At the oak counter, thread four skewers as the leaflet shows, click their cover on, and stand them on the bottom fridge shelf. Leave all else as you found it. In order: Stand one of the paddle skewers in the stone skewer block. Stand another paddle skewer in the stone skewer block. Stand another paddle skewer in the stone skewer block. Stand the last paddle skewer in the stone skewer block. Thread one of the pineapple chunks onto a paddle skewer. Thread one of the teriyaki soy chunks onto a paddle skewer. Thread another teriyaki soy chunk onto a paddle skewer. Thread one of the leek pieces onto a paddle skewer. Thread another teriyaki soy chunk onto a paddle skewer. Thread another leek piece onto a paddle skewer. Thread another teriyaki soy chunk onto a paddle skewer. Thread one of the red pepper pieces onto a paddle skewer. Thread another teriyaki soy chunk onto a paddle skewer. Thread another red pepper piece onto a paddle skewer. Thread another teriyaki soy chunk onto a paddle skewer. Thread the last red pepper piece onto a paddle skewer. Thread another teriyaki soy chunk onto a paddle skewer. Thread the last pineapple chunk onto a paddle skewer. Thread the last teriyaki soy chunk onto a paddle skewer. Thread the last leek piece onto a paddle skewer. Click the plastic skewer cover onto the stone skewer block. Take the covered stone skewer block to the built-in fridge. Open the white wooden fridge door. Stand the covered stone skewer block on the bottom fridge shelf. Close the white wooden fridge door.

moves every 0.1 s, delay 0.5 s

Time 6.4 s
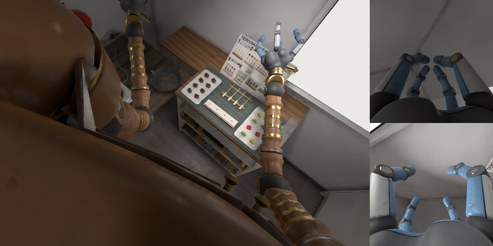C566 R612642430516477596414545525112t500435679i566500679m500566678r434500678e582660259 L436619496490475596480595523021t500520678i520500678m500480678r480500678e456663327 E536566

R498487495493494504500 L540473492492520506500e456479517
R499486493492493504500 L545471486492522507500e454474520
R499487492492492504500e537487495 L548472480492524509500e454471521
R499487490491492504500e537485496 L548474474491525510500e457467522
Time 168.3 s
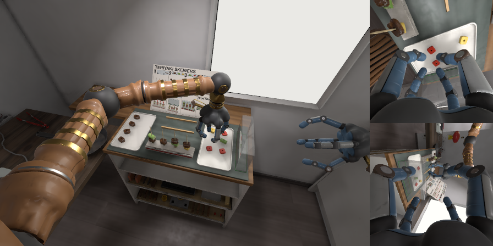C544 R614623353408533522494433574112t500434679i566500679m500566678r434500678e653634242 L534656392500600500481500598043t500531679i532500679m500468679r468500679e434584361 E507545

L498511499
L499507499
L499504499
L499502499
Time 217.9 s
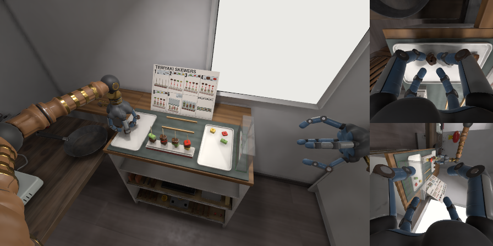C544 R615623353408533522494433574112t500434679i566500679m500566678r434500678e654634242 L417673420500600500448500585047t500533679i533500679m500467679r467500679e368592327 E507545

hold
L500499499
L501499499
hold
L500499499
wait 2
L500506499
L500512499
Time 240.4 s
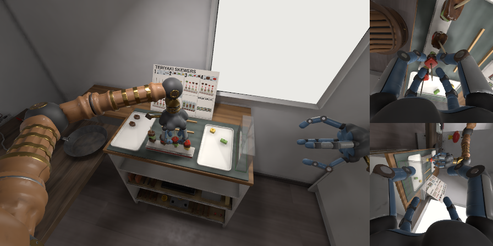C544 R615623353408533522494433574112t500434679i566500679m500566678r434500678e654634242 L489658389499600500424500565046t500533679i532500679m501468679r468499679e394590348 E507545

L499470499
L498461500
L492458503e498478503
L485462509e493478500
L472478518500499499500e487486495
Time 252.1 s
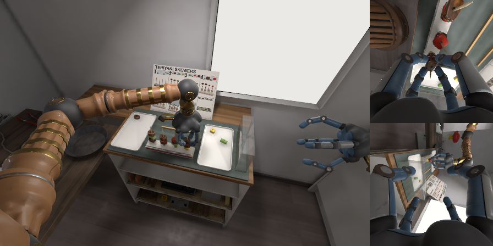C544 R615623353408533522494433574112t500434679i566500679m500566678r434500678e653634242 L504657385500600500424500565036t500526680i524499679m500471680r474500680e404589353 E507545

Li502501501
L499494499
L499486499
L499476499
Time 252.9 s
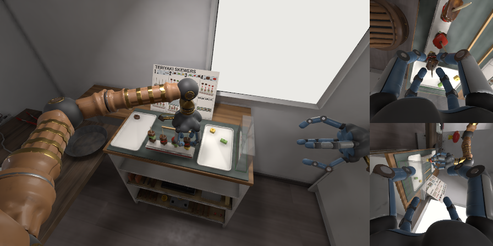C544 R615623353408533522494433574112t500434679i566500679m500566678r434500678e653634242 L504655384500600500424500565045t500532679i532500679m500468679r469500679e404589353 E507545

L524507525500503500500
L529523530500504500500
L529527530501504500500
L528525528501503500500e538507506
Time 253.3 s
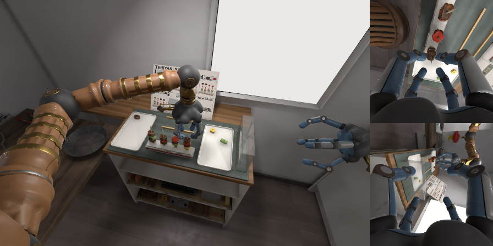C544 R615623353408533522494433574112t500434679i566500679m500566678r434500678e654634243 L505641385500600501424499565045t500532679i531500679m500468679r468500679e405582354 E507545

L527524526501502499500e537505505
L525522525502502499500
L522521523502503499500
L521519521502503499500
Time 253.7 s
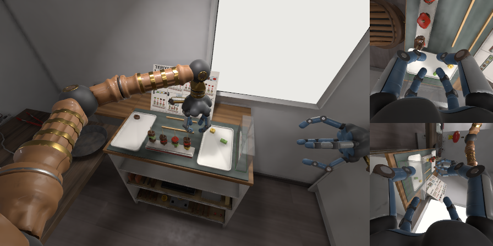C544 R615623353408533522494433574112t500434679i566500679m500566678r434500678e653634242 L516645397499600499428501570045t500532679i531500679m500468679r468500679e417581358 E507545

L519518520502502500500
L518516518502502500500
L516515516
L513513514501501499500
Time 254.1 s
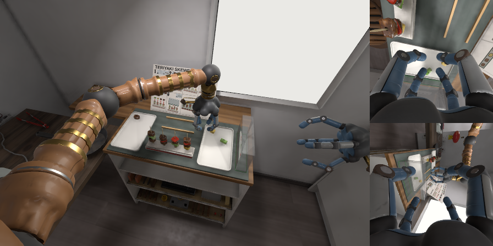C544 R614623353408533522494433574112t500434679i566500679m500566678r434500678e653634242 L528655409499600499431501572045t500532679i531500679m500468679r468500679e433583361 E507545

L511512512501501499500
L508511508502501500500
L503512503
L499512500
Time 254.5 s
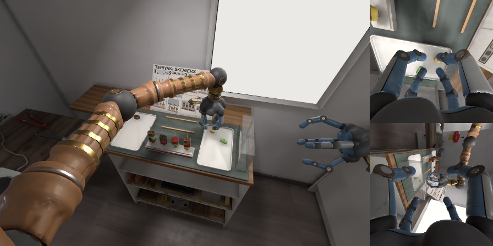C544 R614623353408533522494433574112t500434679i566500679m500566678r434500678e653634242 L536663417499600499434500575045t500532679i531500679m500468679r468500679e447586361 E507545

L498510499e506503499
L498506499
L499503499500500499500
hold
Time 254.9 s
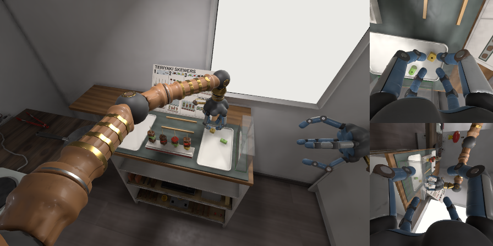C544 R614623353408533522494433574112t500434679i566500679m500566678r434500678e653634242 L541669422499600499435500576045t500532679i531500679m500468679r468500679e457588360 E507545

L499500499
hold
hold
L500505499500503500500t500497500i497500500m500503500r502500500
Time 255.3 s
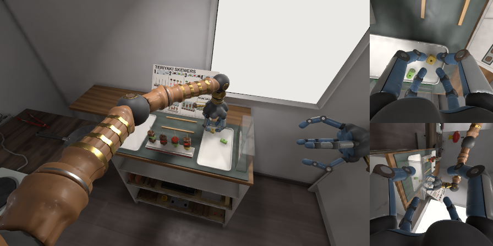C544 R614623353408533522494433574112t500434679i566500679m500566678r434500678e653634242 L541673423499600500435500576045t500532679i531500679m500468679r468500679e458589359 E507545

L501511499500505500500t500495500i495500500m500505500r505500500
L500513498500504500500t500495500m500505500
L499511499t500497499i495500498m500505498r504500499
L499508499t500499500i499500500m500502500r502500500
L499505499
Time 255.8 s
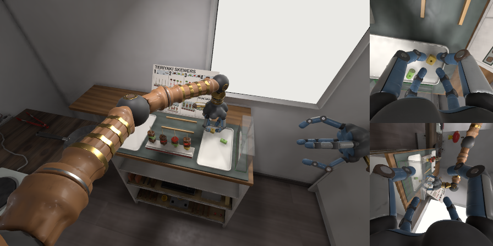C544 R614623353408533522494433574112t500434679i566500679m500566678r434500678e653634242 L541673423500600500435500576044t500532679i531500679m500468679r468500679e458590359 E507545

L499502499
hold
hold
hold
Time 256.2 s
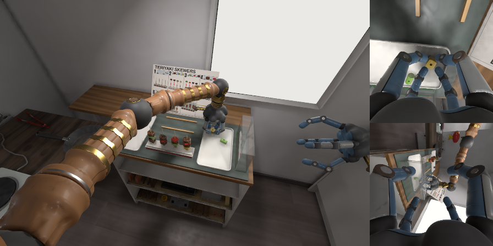C544 R614623353408533522494433574112t500434679i566500679m500566678r434500678e653634242 L541679423500600500439500579034t500527679i526500678m500474678r473500678e460593358 E507545

Lt500497500i497500500m500503500r502500500
Lt500492500i492500500m500508500r508500500
Lt500488500i487500500m500513500r512500500
L498500499i488500500m500509500r512500500
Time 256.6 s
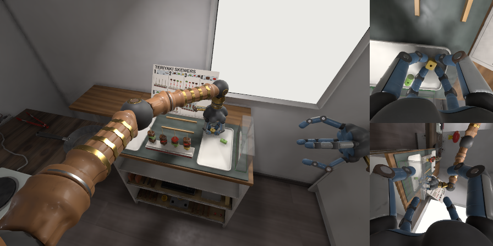C544 R614623353408533522494433574112t500434679i566500679m500566678r434500678e653634242 L542680423500600500439500579034t500527679i527500679m500474679r474500679e460593358 E507545

Lt500498497i497500497m500505496r502500497
Lt500495494i494500493m500509492r505500494
Lt500492493i490500491m500514490r509500492
Lt500492495i491499494m500512493r508500495
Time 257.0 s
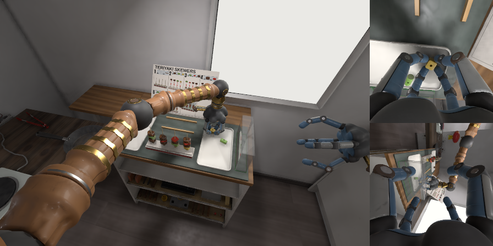C544 R614623353408533522494433574112t500434679i566500679m500566678r434500678e653634242 L542680423500600500439500579026t500523680i523500680m500477680r477500679e460593358 E507545

L499498498
L499492498m499511494
L498483499r507500496
L493475497500499500500
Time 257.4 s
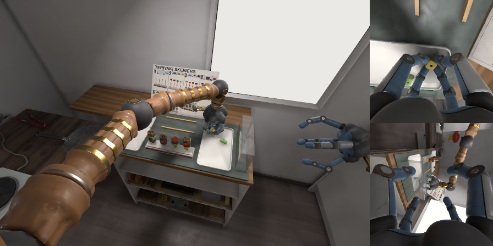C544 R614623353408533522494433574112t500434679i566500679m500566678r434500678e653634242 L541680423500600500439500579024t500522678i520501678m500478678r480500678e460594358 E507545

L485470493500498500500e480486505
L472469488500497500500e465487506
L460471483500497500500e452491504
L454473481499497500500e447493500
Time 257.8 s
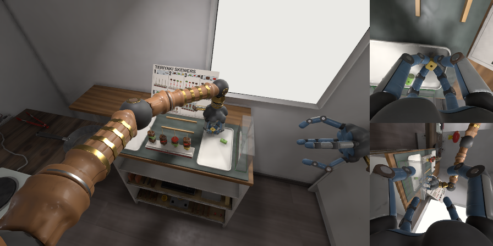C544 R614623353408533522494433574112t500434679i566500679m500566678r434500678e653634242 L541678423500600500439500579024t500522678i520500678m500478678r480500678e460593358 E507545

L453474480499496500500e450493498
L455474480498496500500e455493496
L455474481498496500500e457493494
L454473481499496500500e457492492
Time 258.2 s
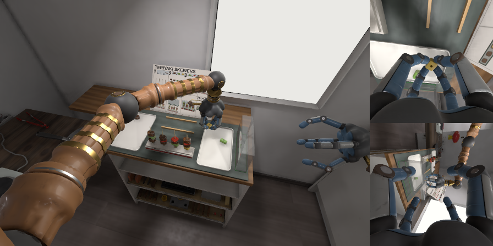C544 R614623353408532522494433574112t500434679i566500679m500566678r434500678e653634242 L533666419500600501436499577023t500521678i520500678m500479678r480500677e448588360 E507545

L454474481499497501500e458491490
L455474481498497501500e462491489
L456475481498496500500i493500496m500512494r506499497e462490487
L460477483499497500500e466490487
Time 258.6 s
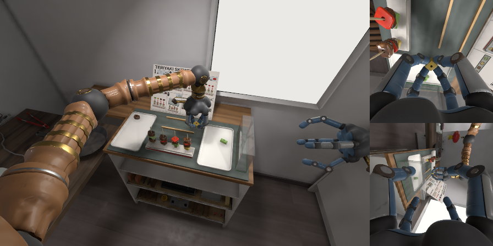C544 R615623353408533522494433574112t500434679i566500679m500566678r434500678e653634242 L514655410500600501432499573023t500521678i520500677m499479678r480500677e424585359 E507545

L464479485499497501500
L470482487
L474485489498498500500
L479489491499498500500
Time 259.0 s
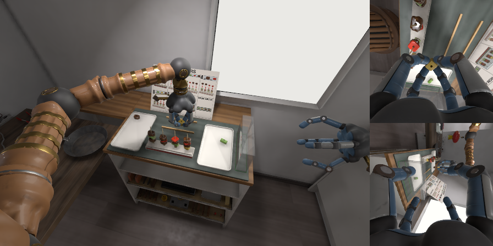C544 R615623353408533522494433574112t500434679i566500679m500566678r434500678e653634242 L495644402500600501428499569023t500521678i520500677m499479678r480500677e404581354 E507545

L484491493
L489494496499499501500
L493496497
L496498498
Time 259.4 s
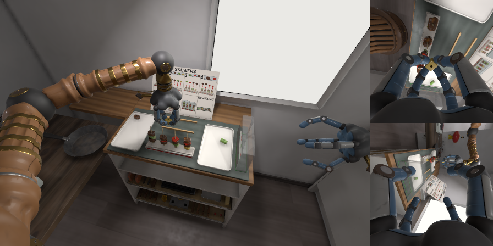C544 R615623353408533522494433574112t500434679i566500679m500566678r434500678e654634242 L481635396500600501425499567023t500521678i520500677m500479678r480500677e390577348 E507545

hold
hold
Li494501497
hold
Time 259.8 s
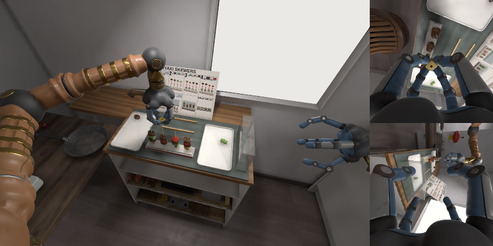C544 R615623353408533522494433574112t500434679i566500679m500566678r434500678e654634243 L475632394500600500424500565023t500521678i520500677m499479678r480500677e384576344 E507545

hold
L499506499
L499513499
L499516499
L499515499e500507499
L499512499e500506499
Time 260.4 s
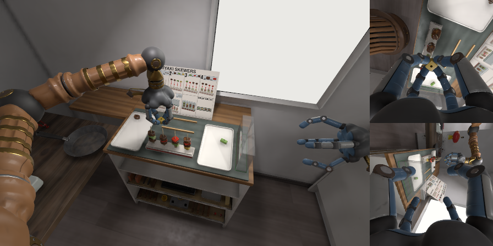C544 R615623353408533522494433574112t500434679i566500679m500566678r434500678e654634242 L474632393499600500424500565023t500521678i520500677m500479678r480500677e384576344 E507545

L499510499e499504499
L499509499e499505499
L498509499
L499510498
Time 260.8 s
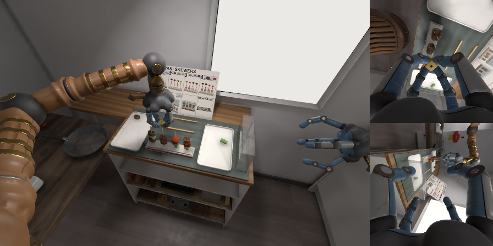C544 R615623353408533522494433574112t500434679i566500679m500566678r434500678e654634242 L474637393499600500424500565023t500521678i520500677m500479678r480500677e384579344 E507545

L499512498
L499517498
L498522498t499492496m500513494
L499521498
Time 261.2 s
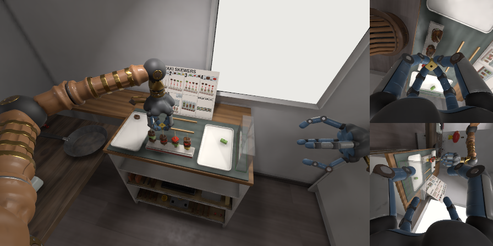C544 R615623353408533522494433574112t500434679i566500679m500566678r434500678e654634242 L474642394500600500424500565023t500521678i520500677m500479678r480500677e383581343 E507545

L499518498
L499512498
L498507499
hold
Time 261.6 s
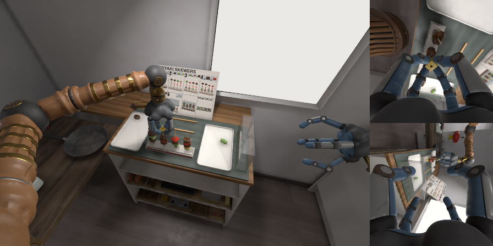C544 R615623353408533522494433574112t500434679i566500679m500566678r434500678e654634242 L474649393499600500424500565023t500521678i520500677m500479678r480500677e383584343 E507545

hold
hold
hold
Lt500496498i497500499m500507497r503499499
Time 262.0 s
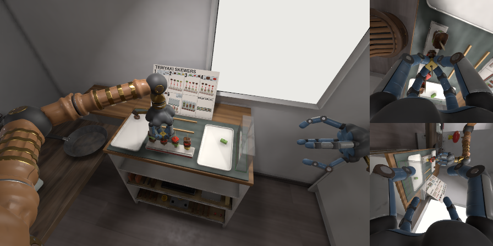C544 R615623353408533522494433574112t500434679i566500679m500566678r434500678e654634242 L474656393499600500424500565023t500521678i520500677m500479678r480500677e384589342 E507545

Lt500499500i499500500m500501500r501500500
Lt500501500i501500500m500499500r499500500
Lt500502500i502500500m500498500r498500500
Lt500502499i502500499m500498499r498500499
Lt500503500i503500500m500497500r497500500
